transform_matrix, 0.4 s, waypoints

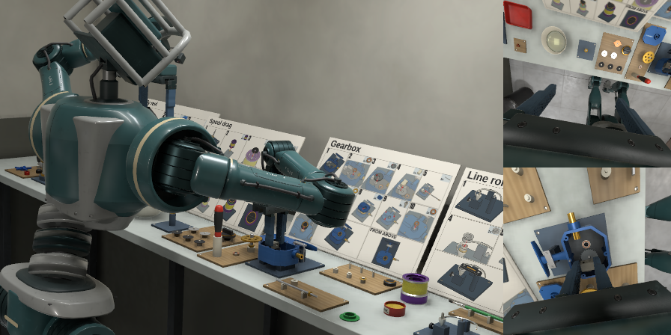R 431 -93 865, 1 0 -100, -100 -2 -1, 24. L 330 276 1131, 0 0 -100, 0 -100 0, 110. Base. Camera -811 -1435 1416, 64 74 -20, 76 -64 5
right matrix: 0.021 -1.000 0.007 0.431 -1.000 -0.021 -0.001 -0.093 0.001 -0.007 -1.000 0.865; gripper: 0.024
left matrix: 1.000 0.000 0.000 0.330 0.000 -1.000 0.000 0.276 0.000 0.000 -1.000 1.131; gripper: 0.110
base: 0.000 0.000 0.000

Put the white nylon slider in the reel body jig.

right matrix: 0.022 -1.000 0.006 0.431 -1.000 -0.022 -0.001 -0.092 0.001 -0.006 -1.000 0.859; gripper: 0.015
